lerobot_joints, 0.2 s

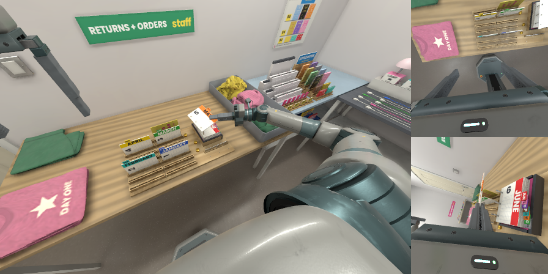R joints 16 67 -30 100 -30 37 -13, 605 -327 981, 52 84 -18, 10 -26 -96, 2. L joints 122 37 -85 112 -56 102 -100, 461 153 1279, 0 0 -100, 0 -100 0, 128. Torso joints 740. Base. Camera 124 -38 1463, 59 -31 -75, -46 -89 0
{"right_j1.pos": 16.0, "right_j2.pos": 67.5, "right_j3.pos": -30.1, "right_j4.pos": 99.6, "right_j5.pos": -29.7, "right_j6.pos": 37.4, "right_j7.pos": -13.1, "right_grip.pos": 2, "left_j1.pos": 122.3, "left_j2.pos": 36.9, "left_j3.pos": -84.5, "left_j4.pos": 112.0, "left_j5.pos": -56.1, "left_j6.pos": 102.2, "left_j7.pos": -99.9, "left_grip.pos": 100, "t1.pos": 739.7, "forward.pos": 0.0, "left.pos": 0.0, "turn_left.pos": 0.0}

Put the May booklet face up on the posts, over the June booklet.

{"right_j1.pos": 10.6, "right_j2.pos": 66.6, "right_j3.pos": -27.5, "right_j4.pos": 98.2, "right_j5.pos": -24.2, "right_j6.pos": 33.1, "right_j7.pos": -11.6, "right_grip.pos": 0, "left_j1.pos": 122.3, "left_j2.pos": 36.9, "left_j3.pos": -84.5, "left_j4.pos": 112.0, "left_j5.pos": -56.1, "left_j6.pos": 102.2, "left_j7.pos": -99.9, "left_grip.pos": 100, "t1.pos": 739.7, "forward.pos": 0.0, "left.pos": 0.0, "turn_left.pos": 0.0}
